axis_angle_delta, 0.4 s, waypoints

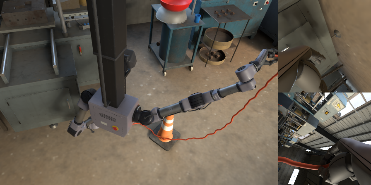R 399 -827 1310, 30 -94 15, 87 33 37, 5, tips 20 42 121, 22 62 126, 5 61 126, -11 37 59, -27 36 55. L 32 486 257, -82 55 -15, -57 -80 19, 96, tips 15 12 123, 26 -105 124, 5 -106 125, -16 -106 122, -40 -102 103. Base. Camera -795 -486 2003, 64 25 -72, 41 -91 4

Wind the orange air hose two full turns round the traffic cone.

right position: 0.0 0.0 0.0; rotation: -0.81 -0.39 0.43 0.2; gripper: 0.0; thumb: 0.1 0.7 -0.2; index: -0.1 -0.3 -0.1; middle: 0.0 -1.1 -0.6; ring: 0.0 0.0 0.1; little: 0.0 0.0 0.0
left position: 0.1 0.0 0.0
base: 0.0 0.0 0.0
